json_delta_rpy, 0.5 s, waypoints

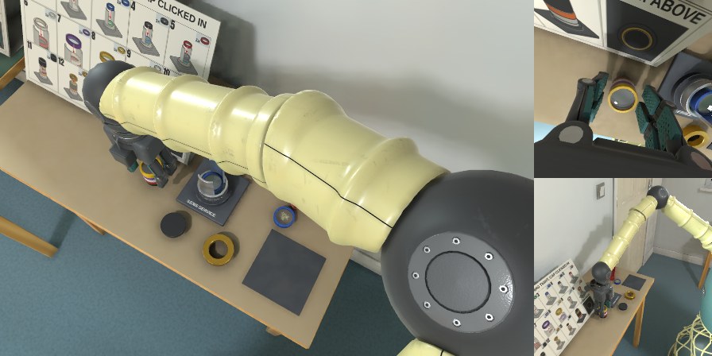R 694 187 779, 0 -1 -100, -22 -98 1, 56. Camera 429 -64 1460, 41 4 -91, 26 -96 8

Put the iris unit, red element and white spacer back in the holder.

{"arm": {"position": {"x": -0.6, "y": 0.5, "z": -27.0}, "rotation": {"roll": 0.0, "pitch": -0.1, "yaw": 0.0}}}
